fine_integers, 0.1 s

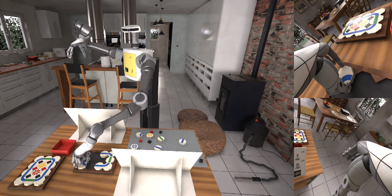R 549 -119 1444, 0 0 -100, 100 0 0, 104, tips 9 -10 133, 25 112 135, 7 113 135, -11 113 131. L 765 464 883, 7 2 -100, -99 -14 -8, 32, tips 13 -17 134, 16 -81 136, 7 -48 68, -11 -46 60. Base. Camera 893 1291 1609, -56 -74 -37, -80 60 1
54949,-11949,144420,22212,22215,-45,10370,876,-995,13308,2490,11223,13492,653,11267,13535,-1139,11307,13135,76487,46357,88286,-23314,20136,-711,3172,1308,-1697,13385,1576,-8141,13563,698,-4836,6760,-1076,-4642,5987,0,0,0

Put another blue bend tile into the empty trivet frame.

54944,-11959,144422,22214,22217,-57,10370,876,-993,13309,2491,11221,13493,654,11266,13535,-1140,11305,13136,76500,46362,88285,-23311,20132,-718,3255,1316,-1638,13374,1588,-8218,13550,698,-4838,6753,-1072,-4558,6036,3,3,2
